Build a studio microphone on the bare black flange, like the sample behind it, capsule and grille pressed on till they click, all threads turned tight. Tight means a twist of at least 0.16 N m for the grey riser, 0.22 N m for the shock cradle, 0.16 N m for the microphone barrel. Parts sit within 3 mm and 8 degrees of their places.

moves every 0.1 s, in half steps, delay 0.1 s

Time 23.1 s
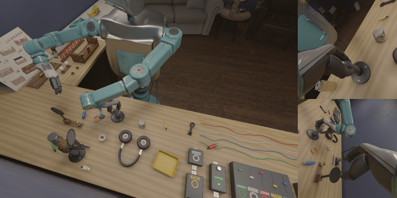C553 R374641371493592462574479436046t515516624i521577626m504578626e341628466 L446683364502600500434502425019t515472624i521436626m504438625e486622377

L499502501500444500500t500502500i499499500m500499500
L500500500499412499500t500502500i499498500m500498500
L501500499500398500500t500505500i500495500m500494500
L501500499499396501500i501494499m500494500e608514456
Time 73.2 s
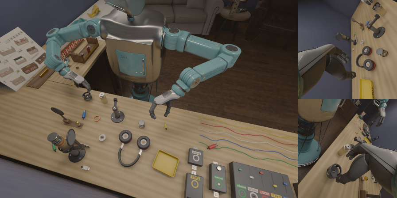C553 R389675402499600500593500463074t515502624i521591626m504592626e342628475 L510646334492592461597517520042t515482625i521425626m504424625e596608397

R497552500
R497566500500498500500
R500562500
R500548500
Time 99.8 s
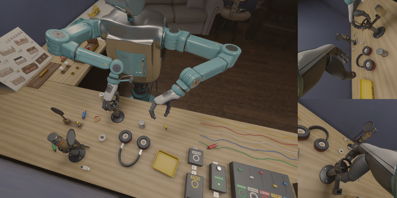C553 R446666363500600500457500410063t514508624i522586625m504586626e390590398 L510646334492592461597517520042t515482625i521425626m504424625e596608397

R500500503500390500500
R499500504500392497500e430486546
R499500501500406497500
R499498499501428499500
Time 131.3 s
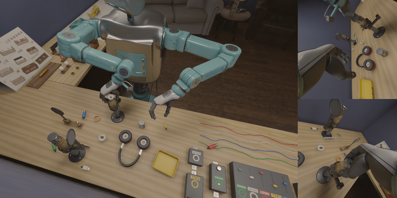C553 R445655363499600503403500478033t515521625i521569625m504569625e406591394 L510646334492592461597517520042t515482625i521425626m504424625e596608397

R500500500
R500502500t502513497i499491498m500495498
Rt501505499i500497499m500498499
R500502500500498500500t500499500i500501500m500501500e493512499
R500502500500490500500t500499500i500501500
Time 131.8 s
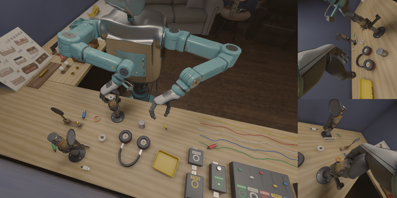C553 R445655363499600502403499478033t516521625i521569625m504569625e406591394 L510646334492592461597517520042t515482625i521425626m504424625e596608397

R500502500500478500500t500498500i500502500m500502500
R500500500500448500500t500498500i500502500m500503500e466500505
R503500500500416500500t500496500i500506500m500505500
R503500500499400499500i500506500m500505500
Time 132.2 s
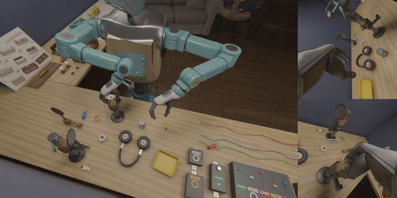C553 R445655363498600502409499459038t516518625i521572625m504572625e403592395 L510646334492592461597517520042t515482625i521425626m504424625e596607397

R501500501499396499500t499499500i500504500e420480527
R501498501501396499500
R501498501501396499500e410496540
R501500501500396500500
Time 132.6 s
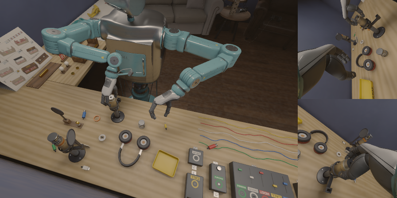C553 R446656364498600500461500408046t515516625i521577626m504577625e387589400 L510646334492592461597517520042t515482625i521425626m504424625e596608397

R500500503500396500500e417508547
R500500503501400499500
R499500501501404499500
R499502501501412499500
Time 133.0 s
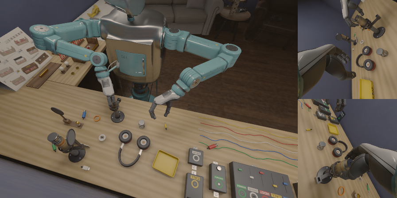C553 R446655364498600499535500407046t515516625i521577626m504577625e370591409 L510646334492592461597517520042t515482625i521425626m504424625e596608397

R499500499500420497500
R499498499500424497500
R499498499500424500500e496552493
R499500501500422500500e506576483
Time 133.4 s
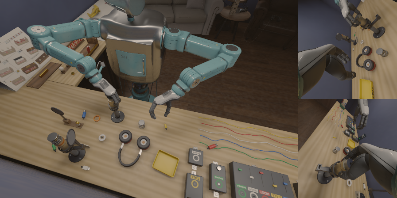C553 R446655364500600499582500443046t515516625i521577626m504577625e364594413 L510646334492592461597517520042t515482625i521425626m504424625e596608397

R499502501500416500500
R499502501500406500500
R499502501500398500500
R499500501500394500500
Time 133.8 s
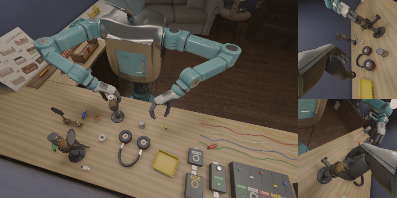C553 R446655365500600499600500501046t515516625i521577626m504577625e368608408 L510646334492592461597516520042t515482625i521425626m504424625e596607397

R497500500499394501500
R499500499500396503500e594486453
R499500499500412503500
R499500499499450501500
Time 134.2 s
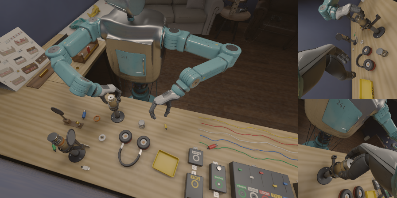C553 R445655365501600500571499570046t515516625i521577626m504577625e385610398 L510646334492592461597516520042t515482625i521425626m504424625e596607397

hold
hold
R500500500500500503500
hold
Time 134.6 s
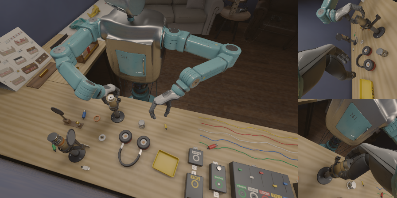C553 R445655365501600500554499584046t515516625i521577626m504577625e391609396 L510646334492592461597516520042t515482625i521425626m504424625e596608397

hold
Rt500506500i500495500m500496500
Rt500507500m500495500
Rt500506500i500494500m500495500
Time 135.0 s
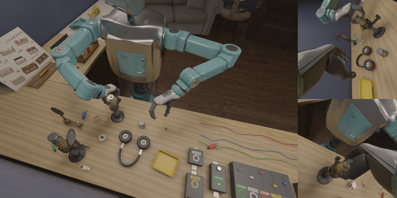C553 R445655365500600500554500584043t515517625i521576626m504576625e391609396 L510646334492592461597517520042t515482625i521425626m504424625e596608397

Rt500501500i500494500m500495500
Ri500494500m500495500
Rt500504499i500498500m501500500
Rt501512498i499496499m500499500
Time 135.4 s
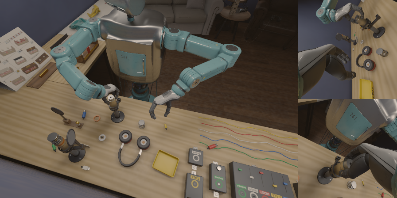C553 R445655365500600500554500584035t515519625i521569626m504570625e391609396 L510646334492592461597517520042t515482625i521425626m504424625e596608397

Rt501518497i499493498m500498499
R500500500500508500500t501518496i499490497m500495498
R501500501500530500500t501518496i500488497m500494498
R501500501500558500500e446498522
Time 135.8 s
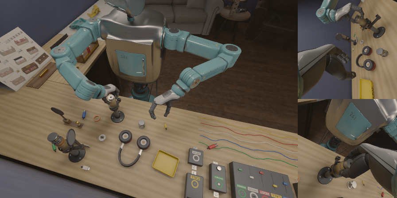C553 R445655365500600500556500583033t515522625i521569626m504571625e391609396 L510646334492592461597517520042t515482625i521425626m504424625e596608397

R503500500500586500500
R503500500500604500500i499489497e410490546
R503500500499610499500
R503500500499608499500
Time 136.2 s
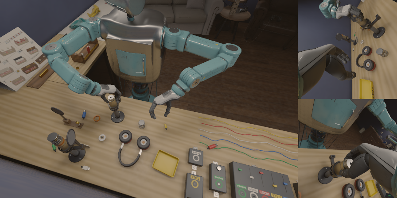C553 R445655365499600500592501540032t514522625i522569625m504571625e376608402 L510646334492592461597517520042t515482625i521425626m504424625e596608397

R503500497500600497500e451454542
R503500497501592499500
R503500497501584499500e486436522
R501500499500578497500t503518495
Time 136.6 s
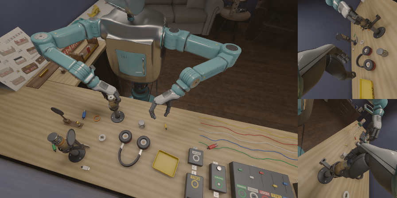C553 R446656365499600500595501468032t514522625i522569625m504571625e365599411 L510646334492592461597517520042t515482625i521425626m504424625e596607397

R501500499500576500500e507470501
R501500499501580501500
R501500496500586500500
R501500496499592499500
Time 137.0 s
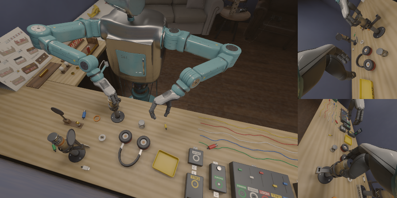C553 R446656365499600500563501422032t514523624i521569625m504571625e366592412 L510646334492592461597517520042t515482625i521425626m504424625e596608397

R499500496500602500500
R499500496500610500500
R499500496500614500500e591494450
R499500496500614500500
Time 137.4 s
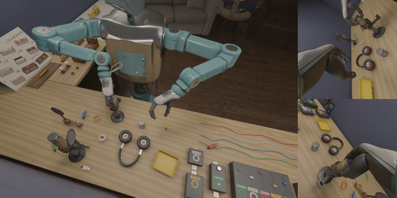C553 R446656364500600500495500400032t515522624i521569625m504571625e377591404 L510646334492592461597516520042t515482625i521425626m504424625e596607397

R497500497500614500500
R496500499500614500500e594494473
R496500499500614500500e588488481
R497500500501600501500e562518484
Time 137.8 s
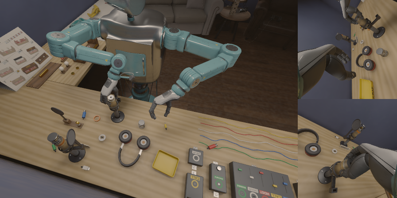C553 R446656363501600500423501436032t515522624i521569625m504570625e396591396 L510646334492592461597516520042t515482625i521425626m504424625e596607397

R497500500500556500500
R497500500500518500500
hold
R500500500
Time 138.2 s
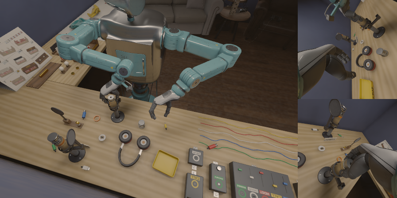C553 R445656363500600500403500478032t515522624i521569625m504570625e405594394 L510646334492592461597516520042t515482625i521425626m504424625e596608397

Rt502512498i499493499m500496499
Rt500503500i500498500m500499500
R500500500500496500500t500499500i500501500m500501500
R500500500500486500500t500499500i500501500m500502500e493486504
R500500500500470500500t500499500i500502500m500502500
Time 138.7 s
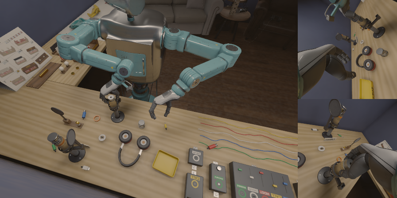C553 R445656363500600500403500477035t515520625i521570626m504571625e405594394 L510646334492592461597517520042t515482625i521425626m504424625e596608397

R501500499500438500500t500498500i500502500m500503500
R503500500500410500500t499495500i500506500m500505500e443480516
R501500501499398499500
R503500503501396499500t500498500e422484529
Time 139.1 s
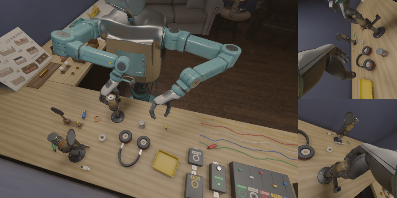C553 R446656363500600500421500439041t515518625i521573626m504575625e398590396 L510646334492592461597517520042t515482625i521425626m504424625e596608397

R503500503500396500500t500501500
R501500501500396500500e413500540
R500500503501396499500
R500498503501398499500e422510546
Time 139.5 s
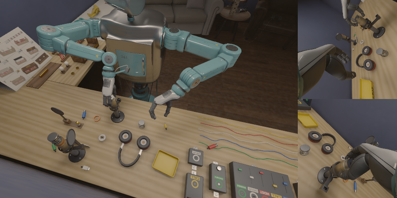C553 R446656364500600500485500401046t515516625i521577626m504577625e381588403 L510646334492592461597517520042t515482625i521425626m504424625e596607397

R500500503499404499500
R499502501500408500500
R499500501501416499500e471504522
R500498500500422497500
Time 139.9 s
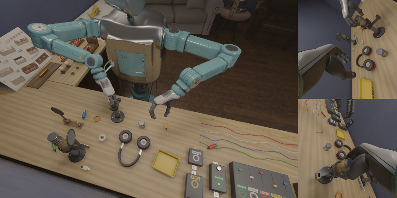C553 R446656364499600500554501416045t515517625i521577626m504577625e367590411 L510646334492592461597517520042t515482625i521425626m504424625e596608397

R499498499499424499500
R499500499500422500500e492564491
R499500501500418500500
R497502503500410500500
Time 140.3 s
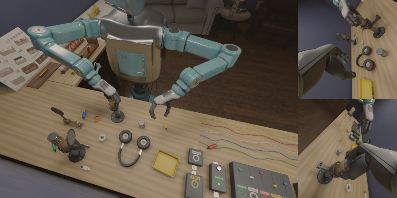C553 R446655364500600500591500458045t515517625i521577626m504577625e364597412 L510646334492592461597517520042t515482625i521425626m504424625e596608397

R499502501499400501500
R499500501500396500500
R497500500500396500500e576516451
R497500500499394501500
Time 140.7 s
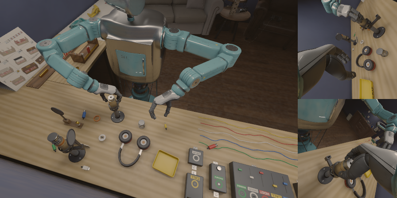C553 R445656365500600500597500526045t515517625i521577626m504577625e373608405 L510646334492592461597516520042t515482625i521425626m504424625e596608397

R499500499499394501500
R500500500500422500500e574496470
R500500500499464501500
R497500500497490503500
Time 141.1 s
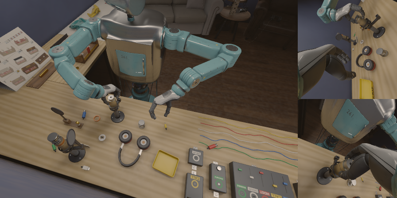C553 R445656365501600501557498582045t515517625i521577626m504577625e390609396 L510646334492592461597517520042t515482625i521425626m504424625e596607397

hold
Rt500501500i500498500m500499500
R501500499t500506500i500494500m500495500
hold
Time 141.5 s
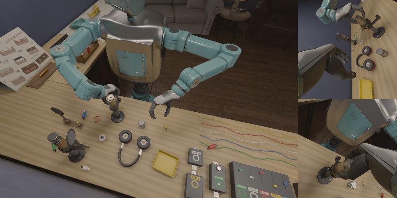C553 R445656365500600500554500584045t515517625i521577626m504577625e391608396 L510646334492592461597517520042t515482625i521425626m504424625e596607397

Rt500505500i500494500m500495500
Rt500500499i500494500m500495500
Ri500496500m500495500
Rt500505499i500497499m501499499
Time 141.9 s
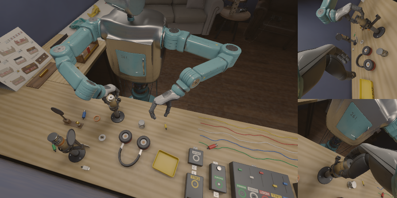C553 R445656365500600500554500584035t515520625i522570626m504571626e391608396 L510646334492592461597517520042t515482625i521425626m504424625e596607397

Rt501513498i499494498m501499499
Rt501518497i499491498m500497499
R500500500500514500500t501518496i499489497m500495498
R501500501500538500500
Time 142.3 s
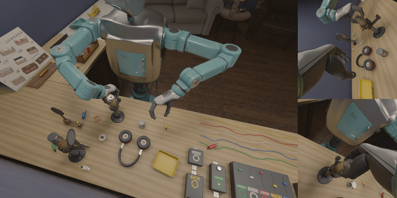C553 R445656365500600500554500584033t515522624i521569626m504571625e391608396 L510646334492592461597517520042t515482625i521425626m504424625e596607397

R501500501500566500500
R503500500500592500500m500495499e418496539
R503500500500608500500
R503500500501612499500e417476553
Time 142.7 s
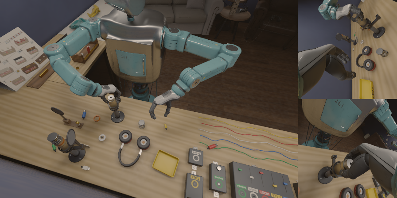C553 R445656365499600500585501553033t515522624i521569625m504571625e379608401 L510646334492592461597517520042t515482625i521425626m504424625e596608397

R503500497500606497500
R503500497499596499500e457444539
R503500497500588500500
R501500499501582499500
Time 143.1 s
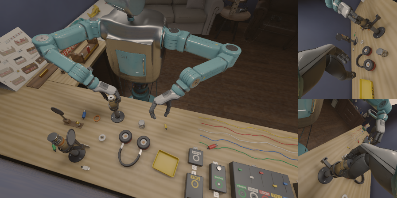C553 R446656365499600500598501479032t515522624i521569625m504571625e366601410 L510646334492592461597517520042t515482625i521425626m504424625e596608397

R501502499500576497500
R501502499501574499500e508476500
R501502499501582501500e509520486
R501502496500594500500t503516497e519536473
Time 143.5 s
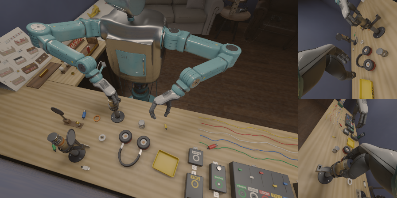C553 R446656365500600500571500430032t514522624i521569625m504571625e365591413 L510646334492592461597517520042t515482625i521425626m504424625e596607397

R499500496499602499500
R499500496500608500500
R499502496500614500500e588492447
R499502496500614500500e595486452
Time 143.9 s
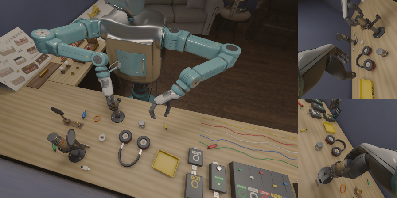C553 R446656364500600501508501400032t515522624i521569625m504571625e374595405 L510646334492592461597517520042t515482625i521425626m504424625e596607397

R497502497500614500500e599488459
R497502497500614500500e597490467
R496500499499612501500
R496500499500612503500
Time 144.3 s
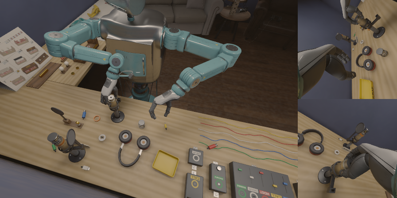C553 R446656363501600500431501427032t515522624i521569625m504570625e393592397 L510646334492592461597516520042t515482625i521425626m504424625e596608397

R497500500501584501500e554518486
R499500501500540500500
hold
hold
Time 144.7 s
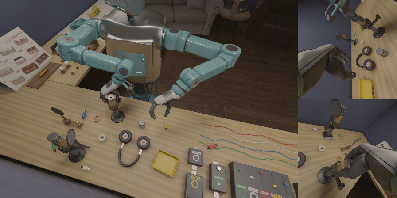C553 R446656363500600500403500478033t515522624i521569625m504570625e404595394 L510646334492592461597517520042t515482625i521425626m504424625e596608397

Rt502516497
Rt501508499i500495499m500498499
R500500500500496500500t500499500i500501500m500501500
R500500500500488500500e500484503
R500500500500476500500t500499500i500502500m500502500e494464508
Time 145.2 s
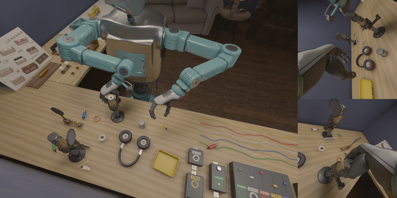C553 R446656363500600500403500477034t515521625i521570625m504571625e404595394 L510646334492592461597517520042t515482625i521425626m504424625e596608397

R501502499500444500500t500498500i500502500m500502500e484446515
R503502500500414500500t500497500i500503500m500503500
R501500501500400500500t499495500i500505500m500505500
R500500503499396499500t500497500
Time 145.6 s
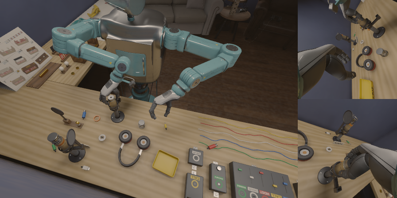C553 R446656363500600500419500442039t516518625i521573626m504573625e400587397 L510646334492592461597517520042t515482625i521425626m504424625e596607397

R501498501499396499500t500499500
R503498503500396500500
R500500503500396500500e413510543
R500502503501398499500
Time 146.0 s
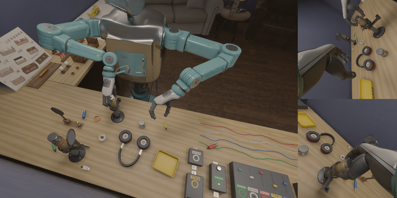C553 R446656364500600500482500402046t515516625i521577626m504577625e382586403 L510646334492592461597517520042t515482625i521425626m504424625e596607397

R500500503501402499500e433510540
R499500501500406500500
R499500501500414500500
R500500500501424499500
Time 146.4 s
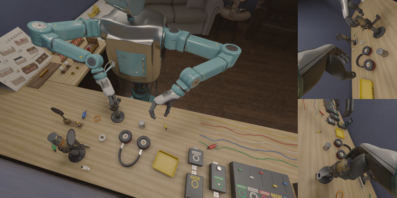C553 R446656365499600500552500414046t515516625i521577626m504577625e368588411 L510646334492592461597517520042t515482625i521425626m504424625e596607397

R499498499499428499500
R499498499499426499500
R497500500500422500500
R499502501500416500500
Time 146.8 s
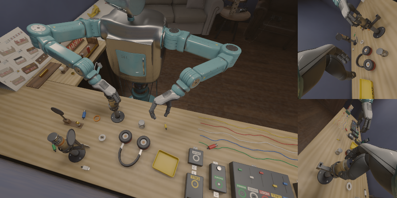C553 R446656364500600500589500454046t515516625i521577626m504577625e365593412 L510646334492592461597517520042t515482625i521425626m504424625e596607397

R499502501500406500500
R499500501500398500500
R499500501500394500500e570528451
R499500501499394501500
